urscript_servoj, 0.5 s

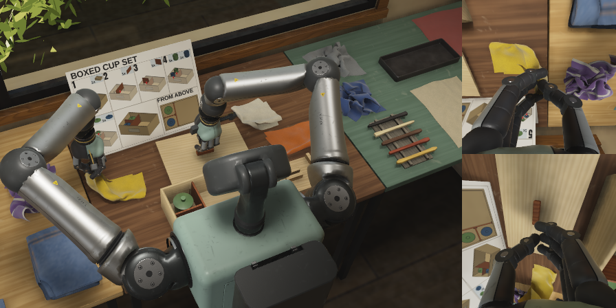R joints 113 27 -114 104 -68 5 -20, 568 -119 105, 21 3 -98, -97 -11 -21, 0, tips 0 -7 145, 23 2 146, 0 8 148, -23 2 146. L joints 121 35 -123 95 -73 23 49, 570 239 144, 1 -1 -100, 12 99 0, 0, tips 0 7 145, 23 4 144, 0 -10 149, -23 4 145. Torso joints 614. Base. Camera -522 378 1554, 55 -30 -78, -42 -91 5
servoj([1.9721, 0.4775, -1.9941, 1.8192, -1.1781, 0.0865, -0.3559]) # right
rq_move(255) # right
set_thumb([0.000, -0.007, 0.145]) # right
set_index([0.023, 0.002, 0.146]) # right
set_middle([0.000, 0.008, 0.148]) # right
set_ring([-0.023, 0.002, 0.146]) # right
servoj([2.1127, 0.6069, -2.1470, 1.6518, -1.2771, 0.4087, 0.8598]) # left
rq_move(255) # left
set_thumb([0.000, 0.007, 0.145]) # left
set_index([0.023, 0.004, 0.144]) # left
set_middle([0.000, -0.010, 0.149]) # left
set_ring([-0.023, 0.004, 0.145]) # left
set_torso([0.614])
set_base([0.000, 0.000, 0.0000])

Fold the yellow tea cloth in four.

set_thumb([0.000, -0.004, 0.144]) # right
set_middle([0.000, 0.004, 0.147]) # right
servoj([2.0840, 0.6452, -2.1575, 1.6844, -1.2538, 0.3640, 0.8598]) # left
rq_move(254) # left
set_thumb([0.000, -0.002, 0.141]) # left
set_index([0.023, 0.004, 0.145]) # left
set_middle([0.000, 0.002, 0.145]) # left
set_base([0.000, 0.000, -0.0001])
